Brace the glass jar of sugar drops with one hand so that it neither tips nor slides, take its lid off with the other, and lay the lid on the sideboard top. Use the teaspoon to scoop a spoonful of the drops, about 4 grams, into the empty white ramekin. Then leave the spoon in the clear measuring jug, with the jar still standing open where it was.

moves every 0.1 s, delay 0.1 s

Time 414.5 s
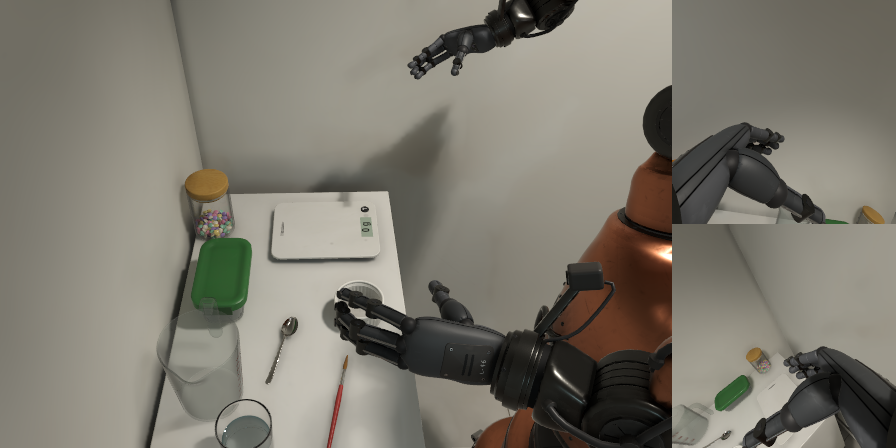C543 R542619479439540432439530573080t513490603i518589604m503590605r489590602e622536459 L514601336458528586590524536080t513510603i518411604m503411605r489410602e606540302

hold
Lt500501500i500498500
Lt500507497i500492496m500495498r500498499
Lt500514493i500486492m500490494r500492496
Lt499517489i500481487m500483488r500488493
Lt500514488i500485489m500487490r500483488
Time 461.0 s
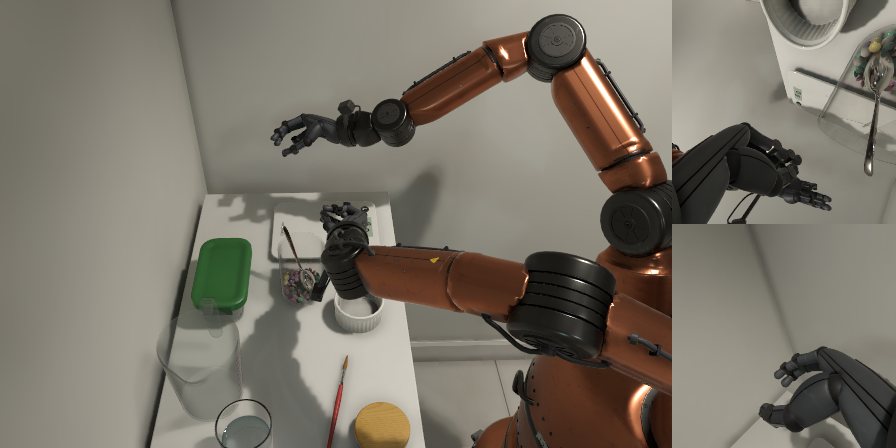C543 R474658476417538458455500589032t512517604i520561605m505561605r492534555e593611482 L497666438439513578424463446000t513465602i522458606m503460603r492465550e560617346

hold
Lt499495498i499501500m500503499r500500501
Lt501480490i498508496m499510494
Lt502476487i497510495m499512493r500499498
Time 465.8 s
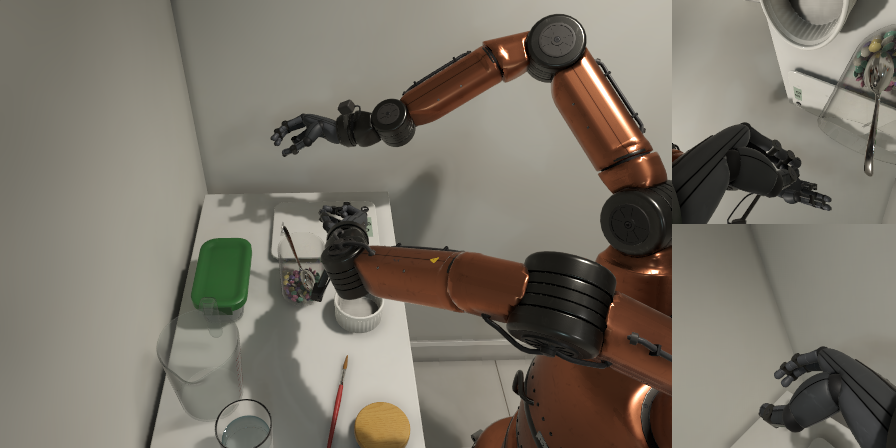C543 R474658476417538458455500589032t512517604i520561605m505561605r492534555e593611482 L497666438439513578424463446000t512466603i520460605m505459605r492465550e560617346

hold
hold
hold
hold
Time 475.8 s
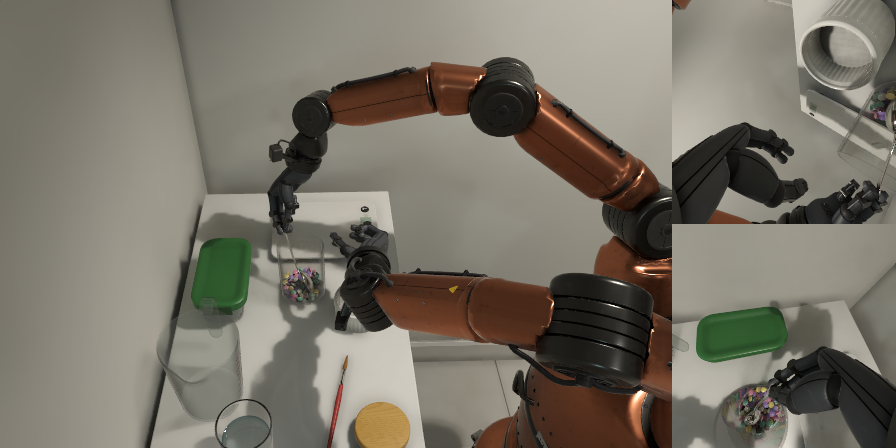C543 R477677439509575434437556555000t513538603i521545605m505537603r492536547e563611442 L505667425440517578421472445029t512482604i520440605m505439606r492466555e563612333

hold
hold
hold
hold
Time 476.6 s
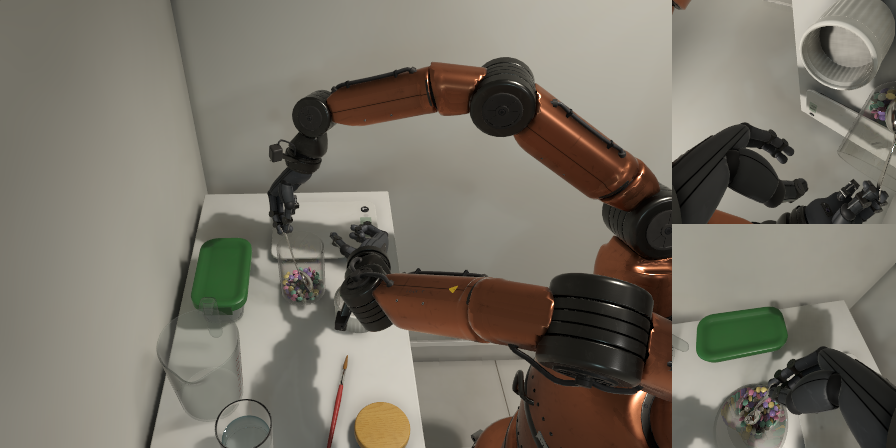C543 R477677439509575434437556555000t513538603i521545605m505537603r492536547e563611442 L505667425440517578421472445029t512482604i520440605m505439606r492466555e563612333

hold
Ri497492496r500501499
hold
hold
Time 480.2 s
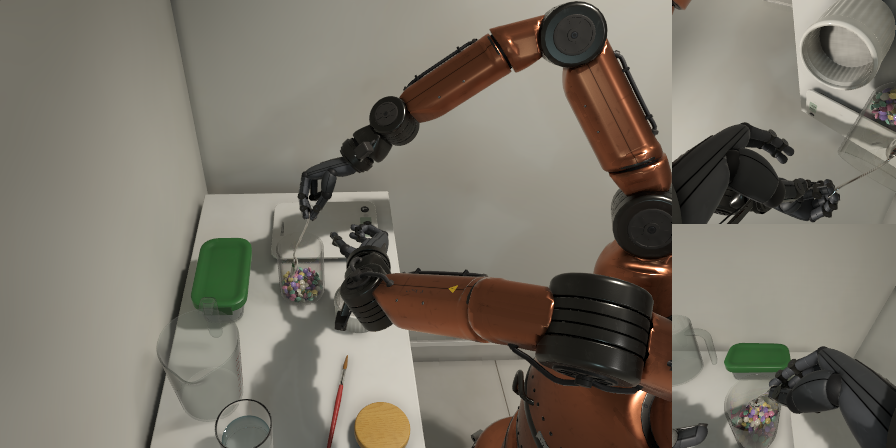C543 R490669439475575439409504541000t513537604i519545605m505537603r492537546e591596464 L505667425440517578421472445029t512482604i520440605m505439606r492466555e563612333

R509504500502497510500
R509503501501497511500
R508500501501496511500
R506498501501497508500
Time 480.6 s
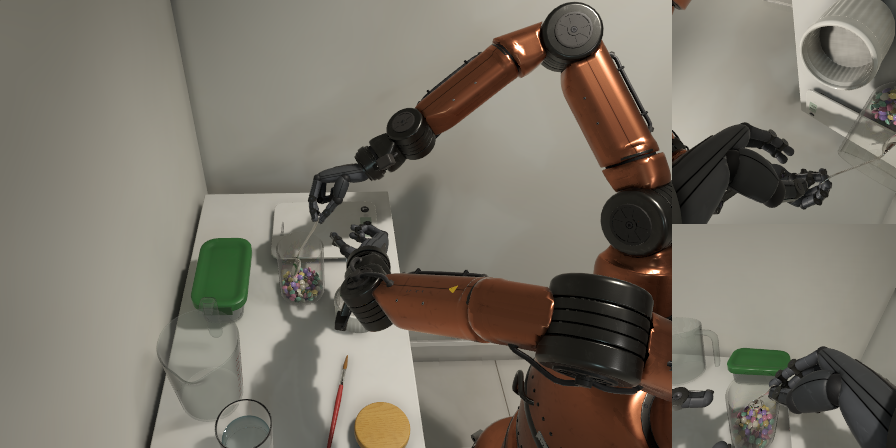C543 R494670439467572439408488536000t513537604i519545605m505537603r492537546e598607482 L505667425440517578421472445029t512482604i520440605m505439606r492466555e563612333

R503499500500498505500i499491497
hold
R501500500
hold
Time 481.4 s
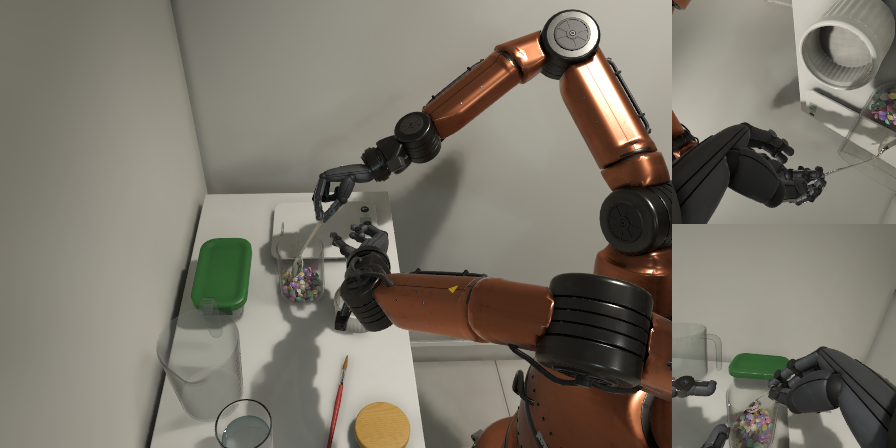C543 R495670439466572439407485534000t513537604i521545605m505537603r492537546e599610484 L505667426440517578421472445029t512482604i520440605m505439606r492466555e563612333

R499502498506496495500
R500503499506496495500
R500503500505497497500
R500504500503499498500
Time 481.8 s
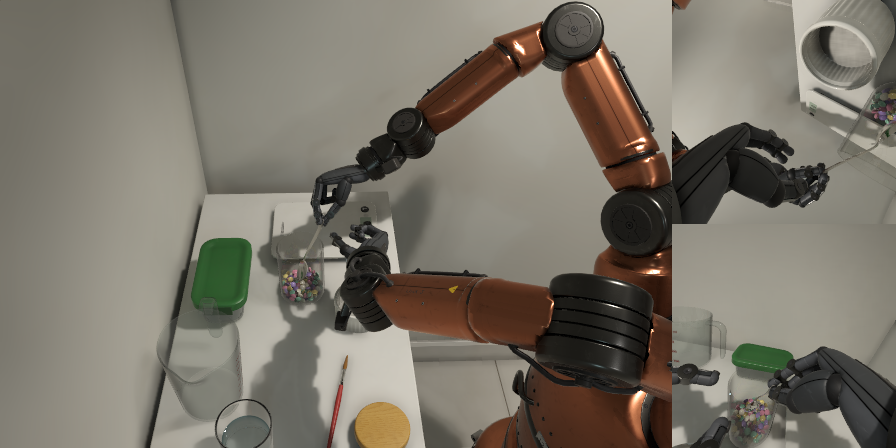C543 R494672439474579444405488528000t513537604i521545605m505537603r492537546e596603476 L505667425440517578421472445029t512482604i520440605m505439606r492466555e563612333

R501505500
R501504500
R500503500
Rt499505498i498494498
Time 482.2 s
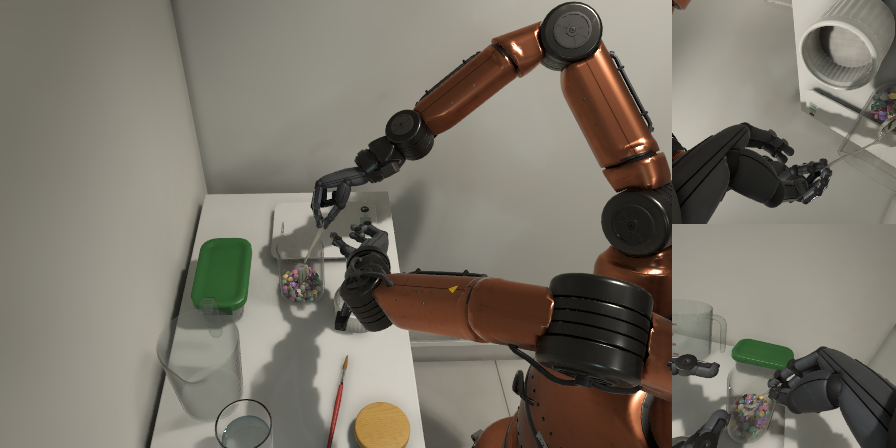C543 R494674439475580445404489527000t513537604i521544605m505537603r492537546e595603476 L505667425440517578421472445029t512482604i520440605m505439606r492466555e563612333

Rt500502499i499498499m500499500
Rt500499500i500501500m500501500
Rt500497500i500503500m500504500
Rt499495500i500504500m500506500
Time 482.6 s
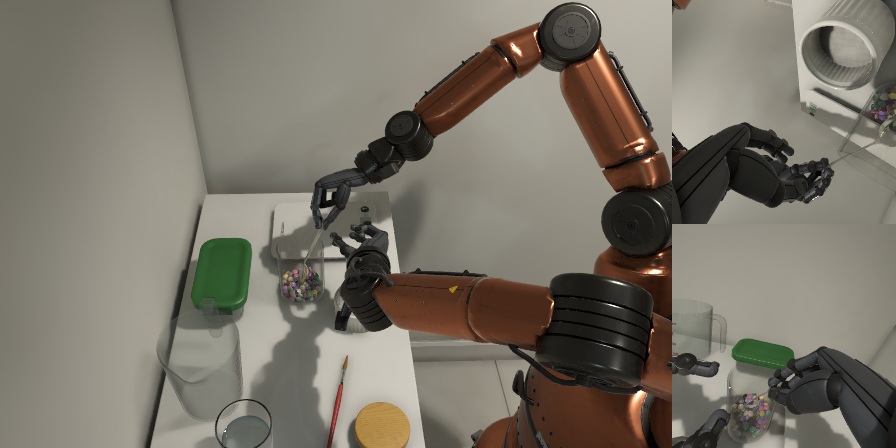C543 R494674439475580445404489527000t514536604i522547606m505538603r492537546e595603476 L505667425440517578421472445029t512482604i520440605m505439606r492466555e563612333

Rt499486500i500514499m500514501r500499504
Rt499486501i499513499m500516502
Ri499507500m501513502r500499504
Rr500499504
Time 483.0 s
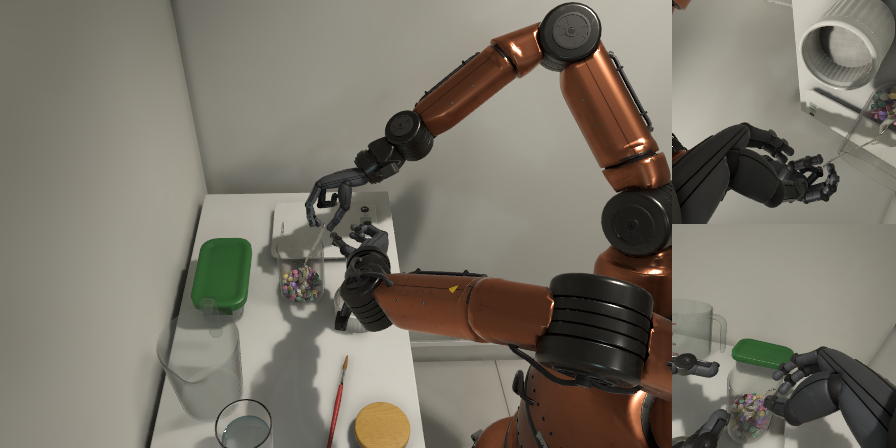C543 R494674439475580445404489527021t513523604i521559605m505554604r492535550e595603476 L505667425440517578421472445029t512482604i520440605m505439606r492466555e563612333

Rm500503501r500499504
R501498501i499499500r500499504
R503492504m500501500
R504486509t499496500i500502500m500504500
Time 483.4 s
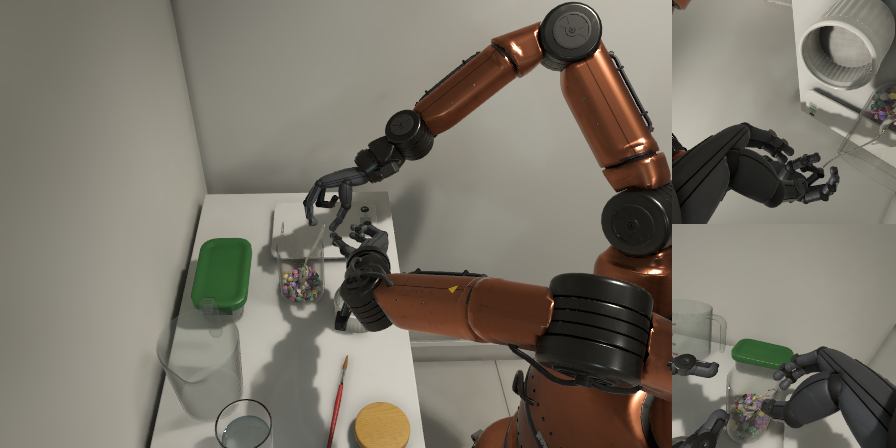C543 R495673440475580445404489527023t513522605i520558605m505557605r492534555e596602476 L505667425440517578421472445029t512482604i520440605m505439606r492466555e563612333

R504484514499501499500
R502484519497504499500i500502500
R499483525494508499500t500499500
R497483530492511498500
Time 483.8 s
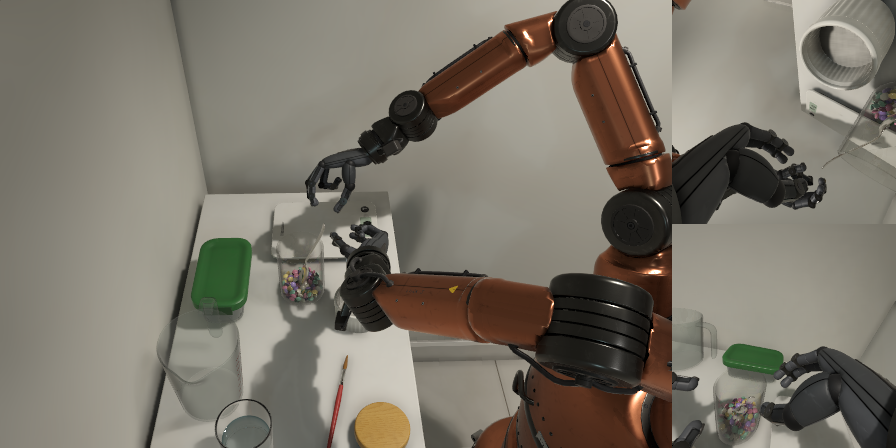C543 R495666448472577443406492534030t512518605i520560605m505561605r492534555e600598473 L505667425440517578421472445029t512482604i520440605m505439606r492466555e563612333

R496483531492511498500
R496485528492510498500
R497489521494508499500
R498492514496505499500
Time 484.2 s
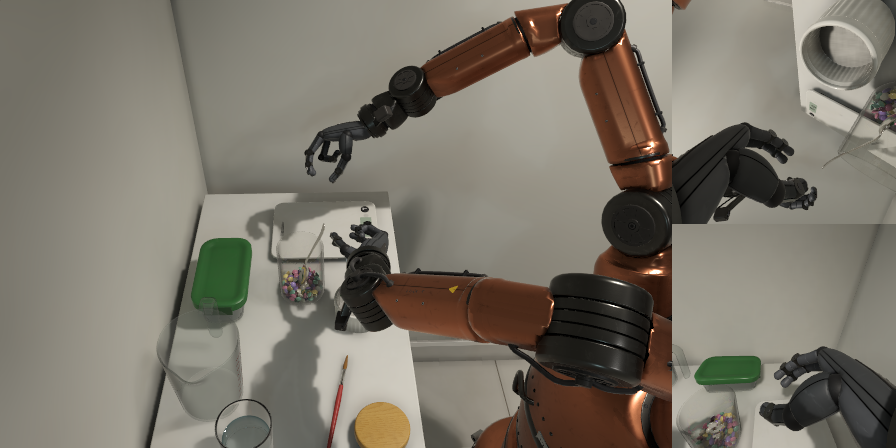C543 R493659460466571439412499548030t512518604i520560605m505561605r492534555e601596471 L505667425440517578421472445029t512482604i520440605m505439606r492466555e563612333

R499496507498503499500
hold
hold
hold
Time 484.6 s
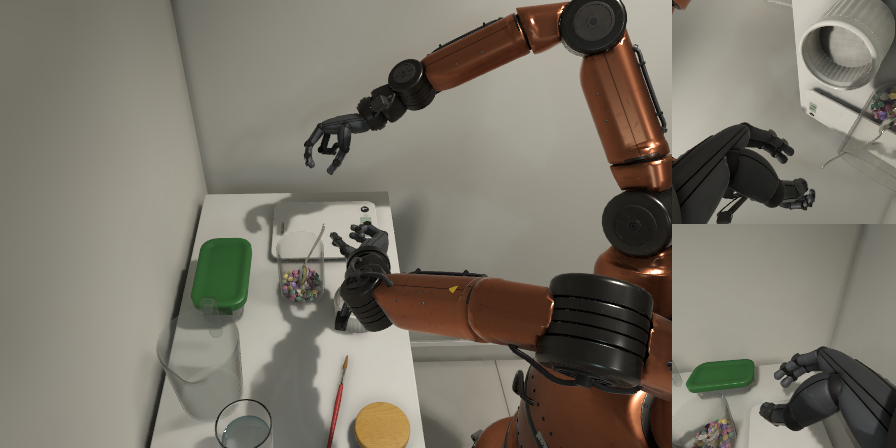C543 R493658461465571439414501551030t512518604i520560605m505561605r492534555e601595471 L505667425440517578421472445029t512482604i520440605m505439606r492466555e563612333

hold
R500499500
hold
hold
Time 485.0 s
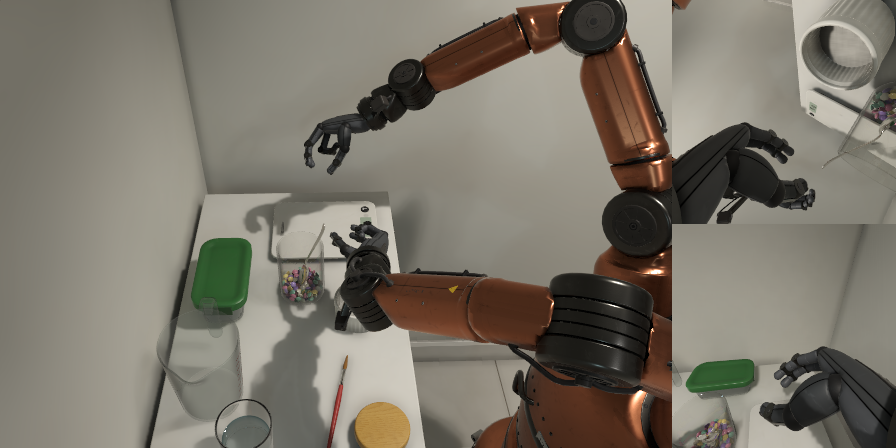C543 R493658461465571439414501550030t512518604i520560605m505561605r492534555e601595470 L505667425440517578421472445029t512482604i520440605m505439606r492466555e563612333

hold
hold
hold
hold
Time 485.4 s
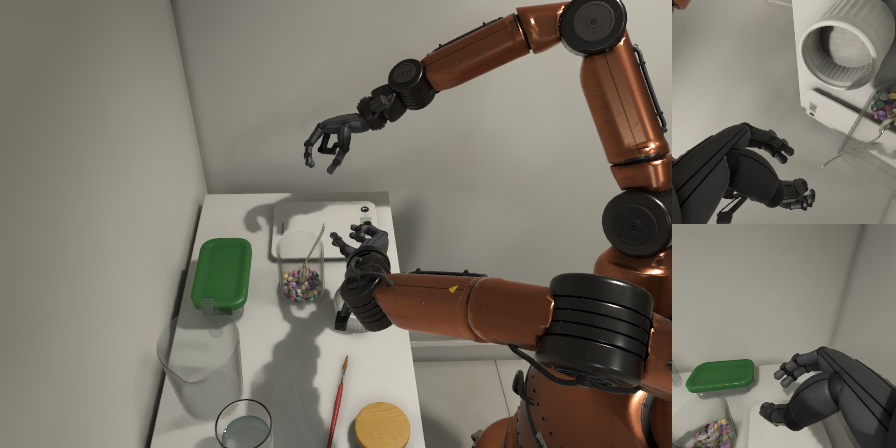C543 R493658461465571439414501550030t512518604i520560605m505561605r492534555e601595470 L505667425440517578421472445029t512482604i520440605m505439606r492466555e563612333

hold
hold
hold
hold
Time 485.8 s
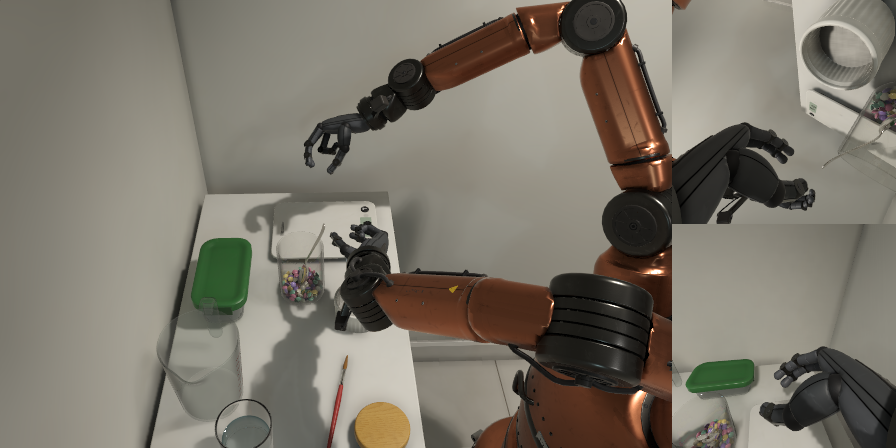C543 R493658461465571439414501550030t512518604i520560605m505561605r492534555e601595470 L505667425440517578421472445029t512482604i520440605m505439606r492466555e563612333

hold
L493506505498504502500i500501500m500501499
L486512511496508504500t501490498i500505499m500506498r500500499
L484515515496510504500t501497500i500502500m500503500r500499500
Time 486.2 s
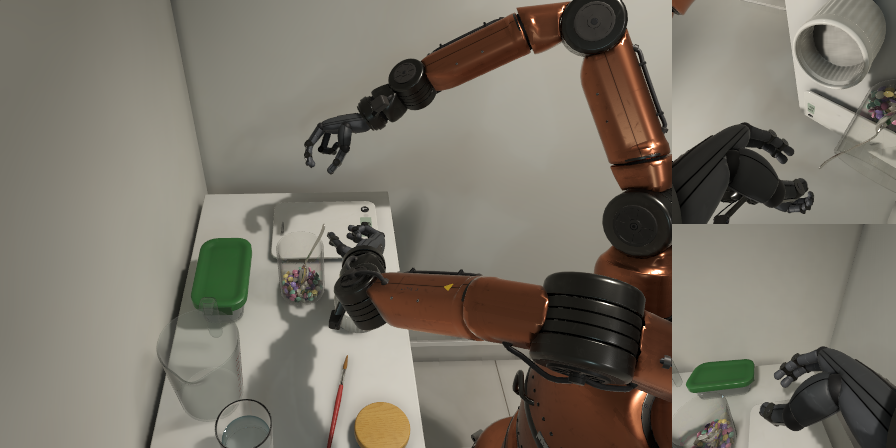C543 R493658461465571439414501551030t512518604i520560605m505561605r492534555e601595470 L502670428444517581419468451026t512480604i520441605m505441605r492466555e561615338

L485514515496509504500t501487497i499507498m500506498r500500499
L488510513497506503500t500503501i500499500m500499501r500500501
L491507511
L493505510
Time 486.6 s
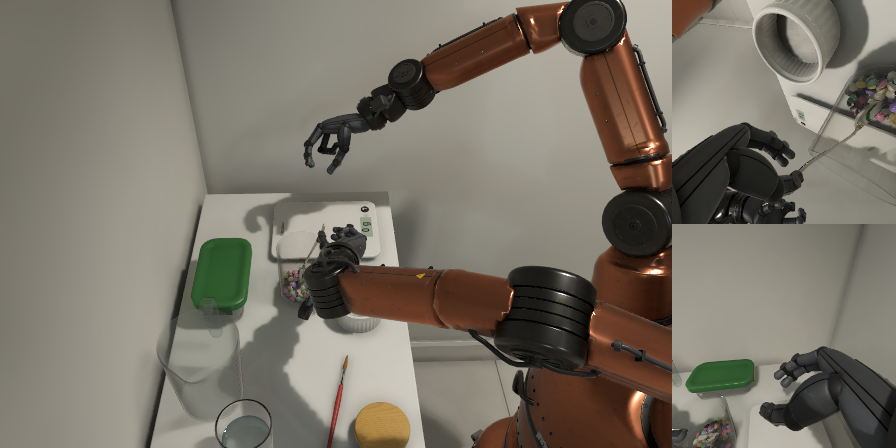C543 R493658461465571439414501551030t512518604i520560605m505561605r492534555e601595470 L497675434451519585416463460020t513476604i520443605m505443605r492466556e557624347

L495503509500500500500
L497502506t500501500
hold
hold
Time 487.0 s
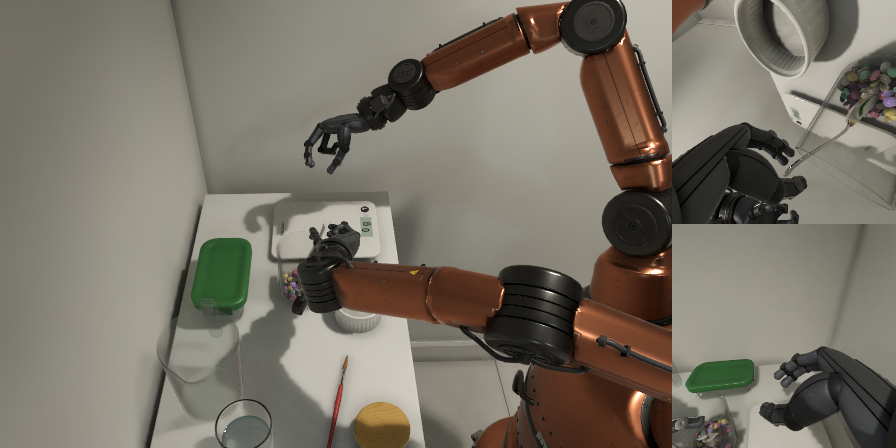C543 R493658461465571439414501550030t512518604i520560605m505561605r492534555e601595470 L495676436451519585416463460024t513479604i520442605m505443605r492466556e556627350

hold
hold
hold
hold
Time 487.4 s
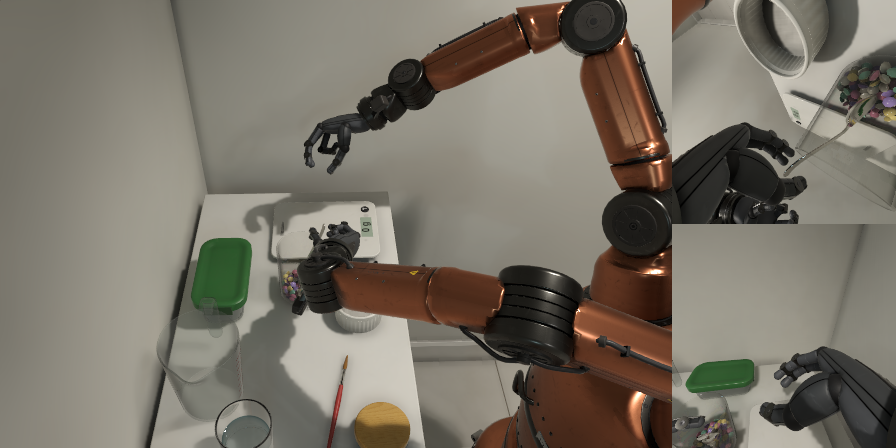C543 R493658461465571439414501550030t512518604i520560605m505561605r492534555e601595470 L495676436451519585416463460024t513479604i520442605m505443605r492466556e556627350

hold
hold
hold
L501499499
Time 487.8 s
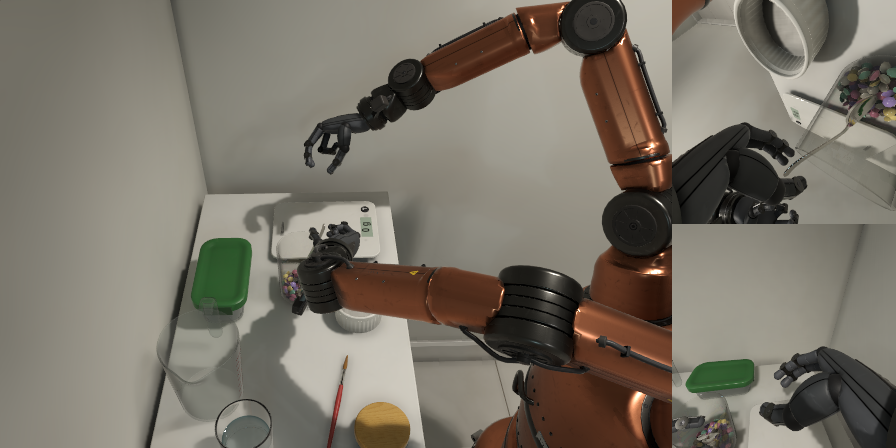C543 R493658461465571439414501550030t512518604i520560605m505561605r492534555e601595470 L495676436451519585416463460024t513479604i520442605m505443605r492466556e556627350

Lt500495500i500504500m500505500
L500499499
Lm500506500
Lt500496500i500504500m500506499
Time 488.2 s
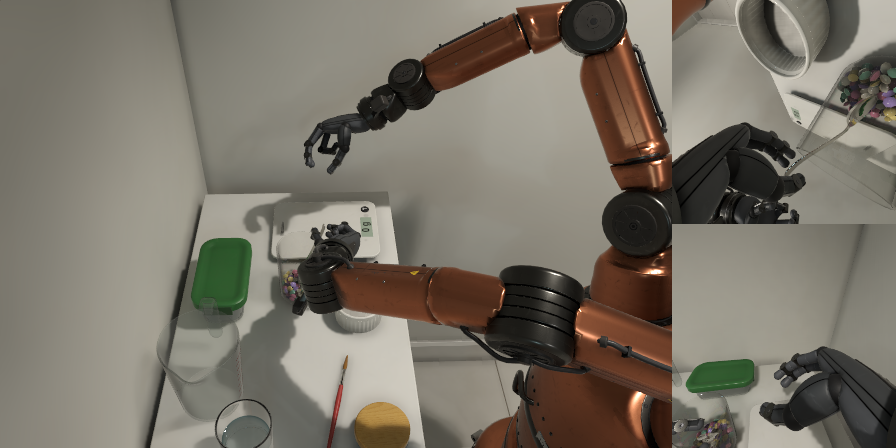C543 R493658461465571439414501550030t512518604i520560605m505561605r492534555e601595470 L495676436451519585416463460016t513475604i520446605m505447606r492466556e556627350

Lm500505499
Lt500496500i500504500m500505500
Lt500496500i500504500m500504500
Lt500496500i500504500m500504500
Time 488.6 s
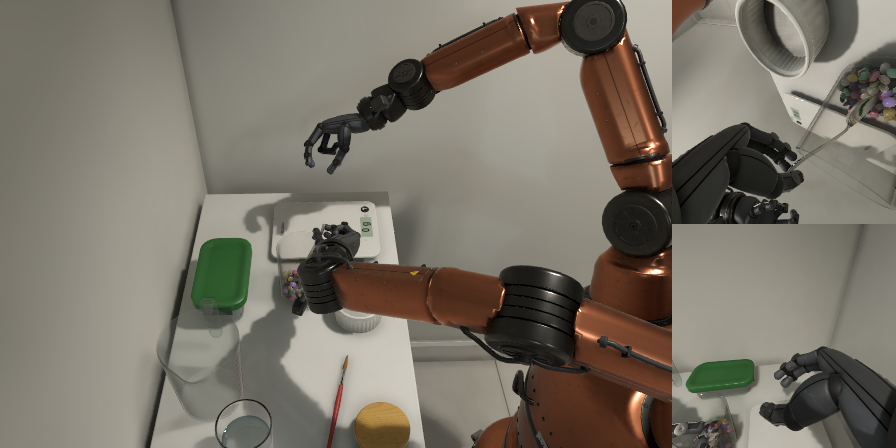C543 R493658461465571439414501550030t512518604i520560605m505561605r492534555e601595470 L495676436451519585416463460006t513471604i520450605m505453605r492466556e556627350

Lt500496500i500504500m500505500
Lt500496500i500504500
Lt499500500i500504500m501500500
Lt500501500i500505500m500499499
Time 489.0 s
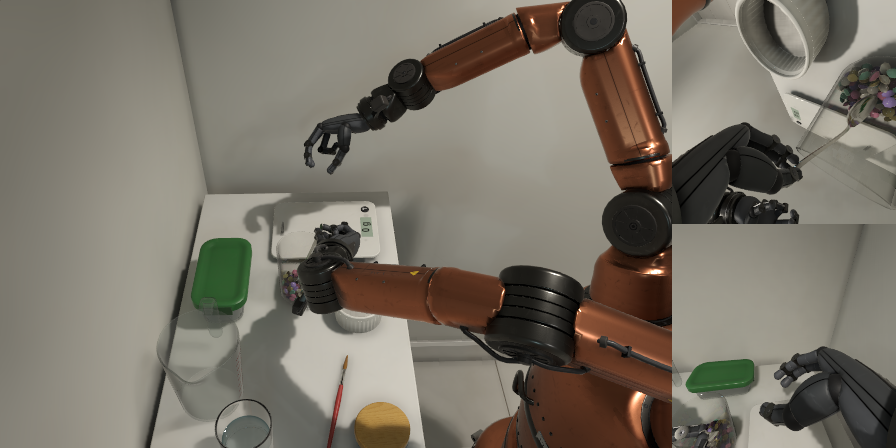C543 R493658461465571439414501550030t512518604i520560605m505561605r492534555e601595470 L495676436451519585416463460001t513469605i520455605m505456606r492466556e556627350

Lt501485494i499506497m499508495r500500499
Lt504470485i497512494m498515492r500500497
Lt506461475i495516490m498519488
Lt506463476
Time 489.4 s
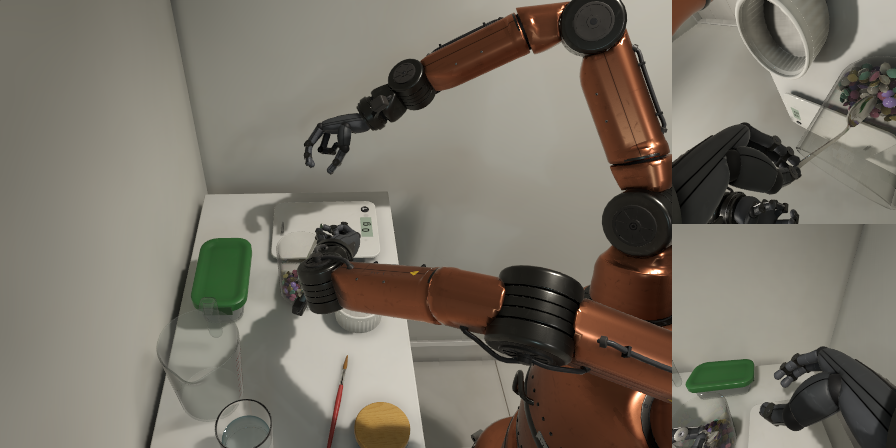C543 R493658461465571439414501550030t512518604i520560605m505561605r492534555e601595470 L495676436451519585416463460000t513466604i521457605m505457605r492466554e556627350

Lr500500498
Lt505474481m498513491r500500498
Lt504482487i496511494m499507496r500500498
Lt504486489m499504498r500500498
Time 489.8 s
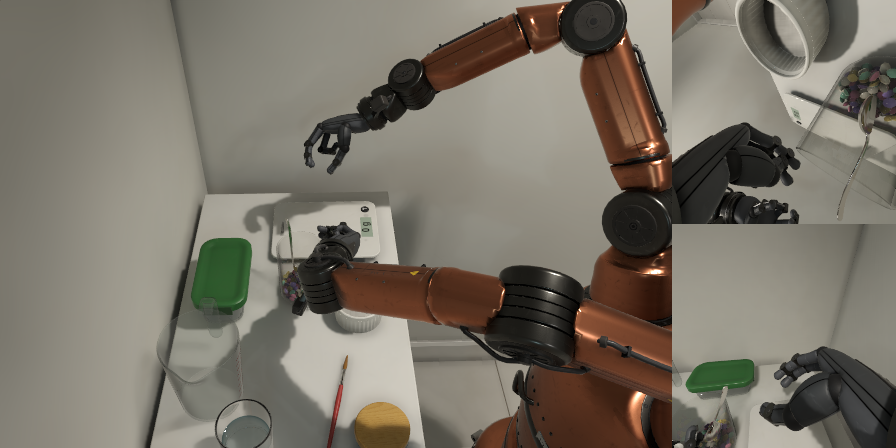C543 R493658461465571439414501550030t512518604i520560605m505561605r492534555e601595470 L495676436451519585416463460000t514447596i519462602m504471597r492466551e556627350

Lr500500498
Lt504485489i496511494r500500498
Lr500499498
Lt503489493i497509496m500502499r500499498
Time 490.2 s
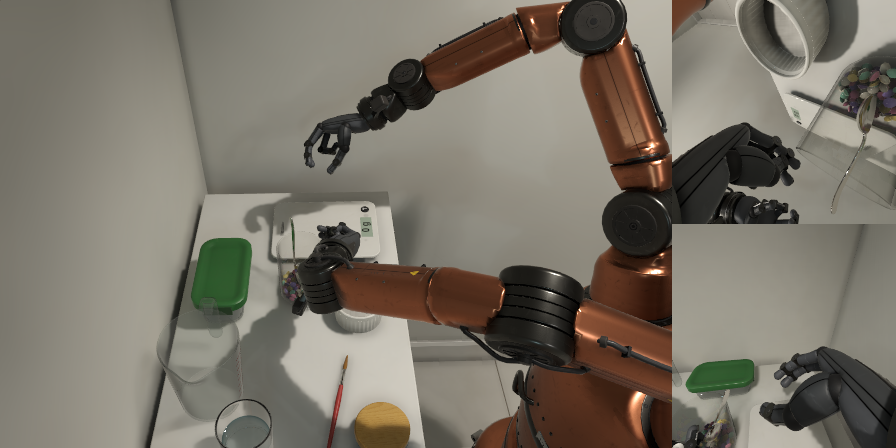C543 R493658461465571439414501550030t512518604i520560605m505561605r492534555e601595470 L495676436451519585416463460000t514448596i519461602m504470598r492466549e556627350

Lt501496498i498505497m500498501r500499498
Lt500503503i500502499m500495503r500499498
Lt499510506i502498499m500492504r500499498
Lt497516508i502496500m500490505
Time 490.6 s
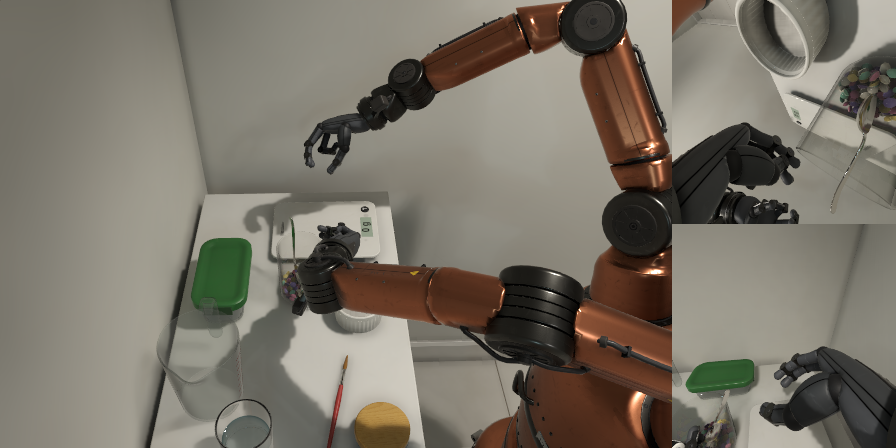C543 R493658461465571439414501550030t512518604i520560605m505561605r492534555e601595470 L495676436451519585416463460000t513449598i521459603m504468599r492464546e556627350

Lm499491504r500499501
Li501497501r500500503
Lt498511504r500501503
Lr500501503
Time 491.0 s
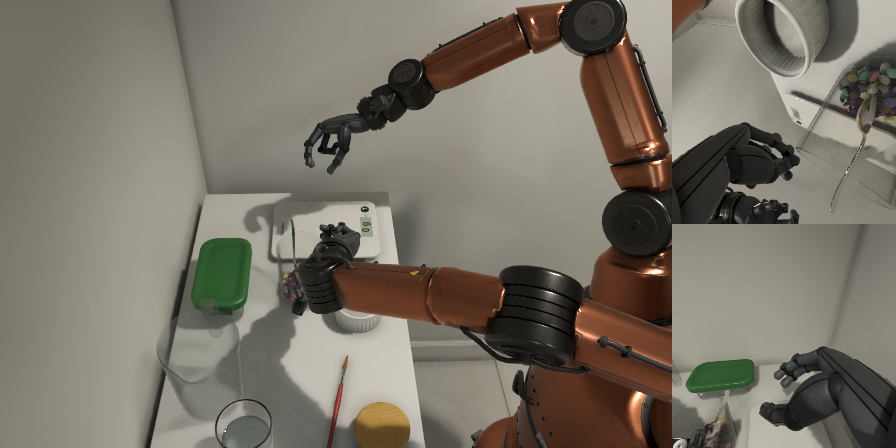C543 R493658461465571439414501550030t512518604i520560605m505561605r492534555e601595470 L495676436451519585416463460000t513453601i521457602m504463601r492464548e556627350

hold
hold
Li501498501
Lt497511503
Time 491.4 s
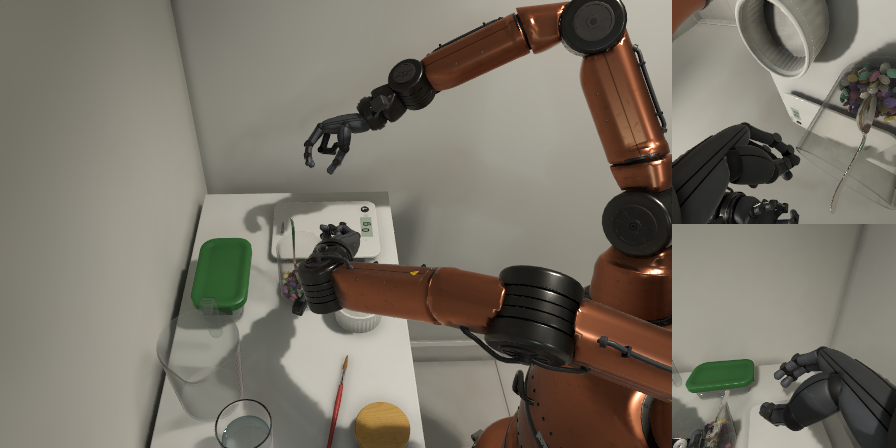C543 R493658461465571439414501550030t512518604i520560605m505561605r492534555e601595470 L495676436451519585416463460000t513453601i521457603m504463601r492465550e556627350

hold
hold
Li501498501
hold
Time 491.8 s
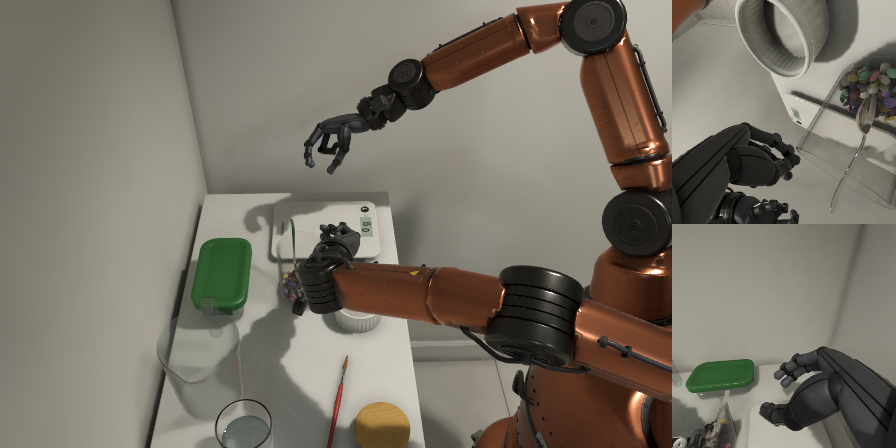C543 R493658461465571439414501550030t512518604i520560605m505561605r492534555e601595470 L495676436451519585416463460000t513454601i522457603m504464601r492465550e556627350

Lr500500501
hold
hold
Lm500495502
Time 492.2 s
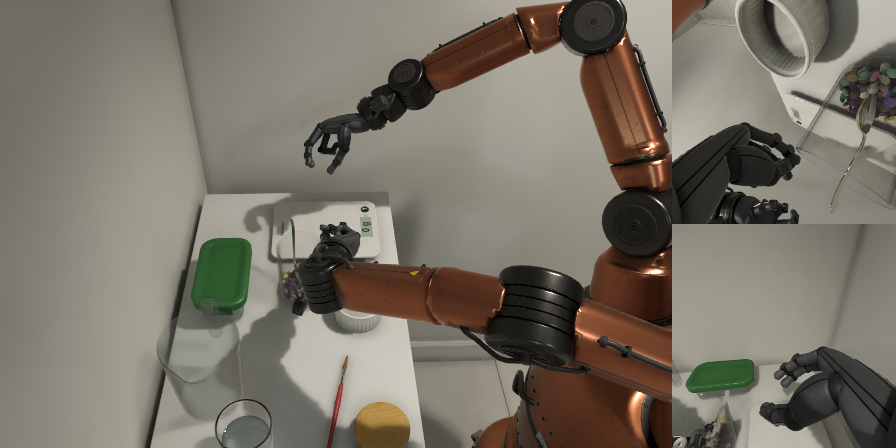C543 R493658461465571439414501550030t512518604i520560605m505561605r492534555e601595470 L495676436451519585416463460000t513454601i522457603m504464601r492465551e556627350

hold
hold
hold
hold
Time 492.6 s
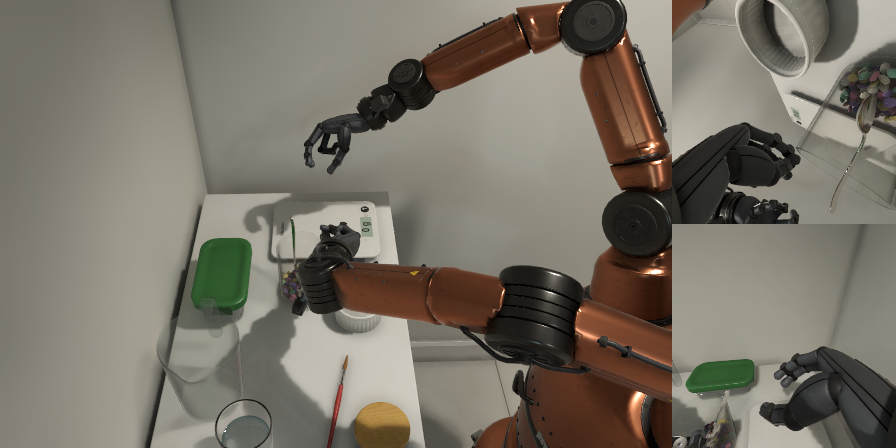C543 R493658461465571439414501550030t512518604i520560605m505561605r492534555e601595470 L495676436451519585416463460000t513455601i522457603m504463600r492465551e556627350

Lt496510503i501498501
hold
hold
hold
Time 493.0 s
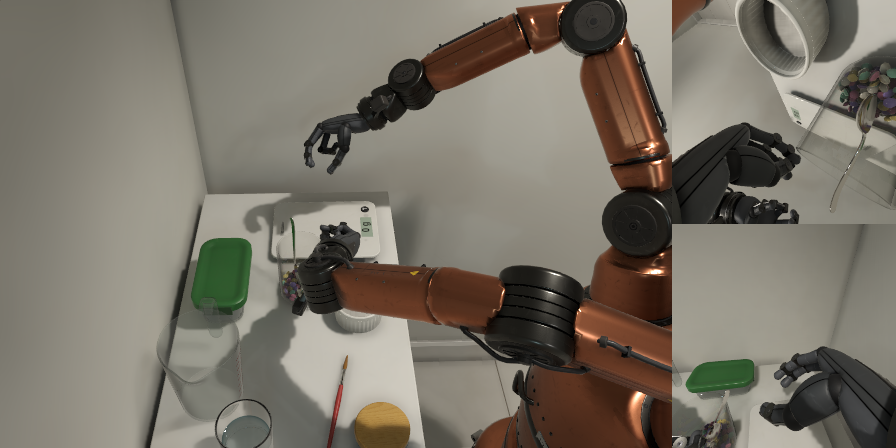C543 R493658461465571439414501550030t512518604i520560605m505561605r492534555e601595470 L495676436451519585416463460000t513455601i522456604m504463600r492465551e556627350

hold
hold
hold
hold
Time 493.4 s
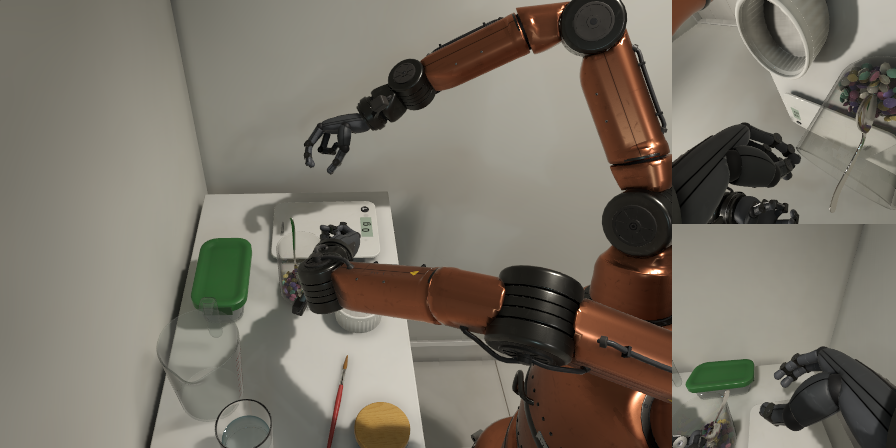C543 R493658461465571439414501550030t512518604i520560605m505561605r492534555e601595470 L495676436451519585416463460000t513455601i523456604m504463600r492465551e556627350

hold
hold
hold
hold
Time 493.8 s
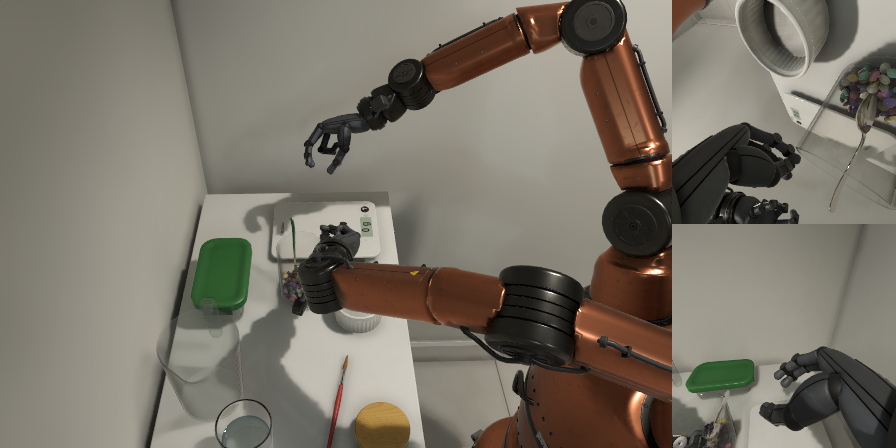C543 R493658461465571439414501550030t512518604i520560605m505561605r492534555e601595470 L495676436451519585416463460000t513455601i523456604m504463600r492465551e556627350

hold
hold
hold
hold
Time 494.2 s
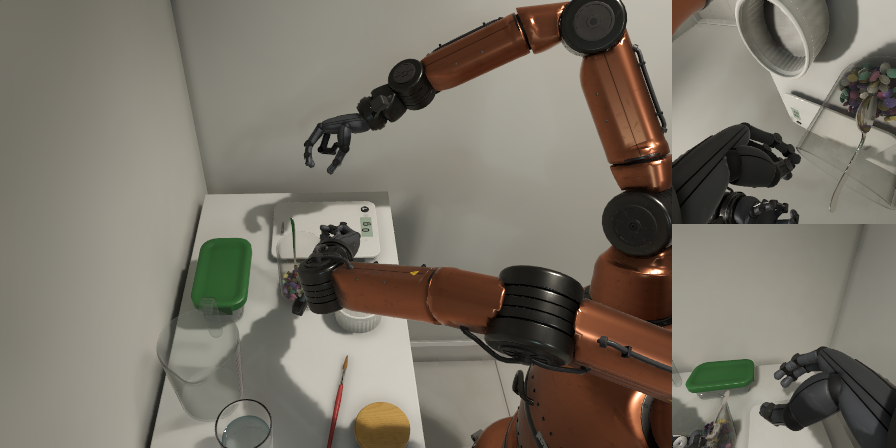C543 R493658461465571439414501550030t512518604i520560605m505561605r492534555e601595470 L495676436451519585416463460000t513455601i523456604m504463600r492465551e556627350

hold
hold
hold
hold
